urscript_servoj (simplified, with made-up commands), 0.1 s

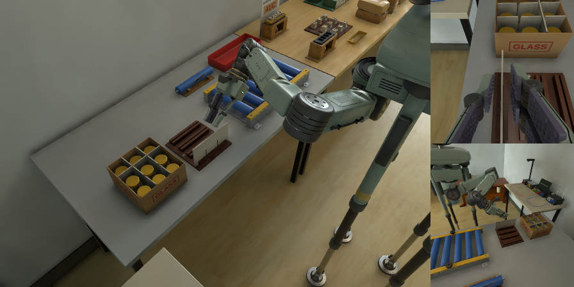R joints -87 112 84 126 112 111 -120, 585 326 158, 3 78 -63, 100 -4 0, 20. Torso joints 598. Base. Camera 66 881 880, 46 -49 -74, -76 -65 -4
servoj([-1.5251, 1.9471, 1.4706, 2.1992, 1.9464, 1.9421, -2.1012])
rq_move(212)
set_torso([0.598])
set_base([0.000, 0.000, 0.0000])

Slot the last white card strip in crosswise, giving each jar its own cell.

servoj([-1.5332, 1.9186, 1.5313, 2.2023, 2.0043, 1.9071, -2.1099])
